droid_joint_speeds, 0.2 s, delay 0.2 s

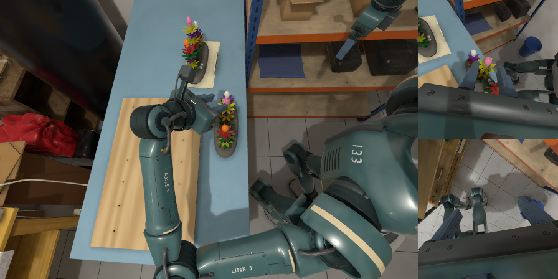R joints -8 121 34 125 -51 91 -133, 307 -282 200, 0 0 -100, 0 -100 0, 110. L joints 92 61 -64 101 -50 80 -40, 436 175 245, 4 -76 -65, -100 -6 0, 35. Torso joints 232. Base. Camera 234 335 681, 30 -17 -94, -68 -73 -9

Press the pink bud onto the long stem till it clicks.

[0.01, 0.01, 0.01, -0.02, 0.02, 0.02, -0.01, 0.00, 0.32, 0.13, -0.16, -0.33, 0.19, 0.34, -0.19, 0.19, -0.009, 0.000, 0.000, 0.00]
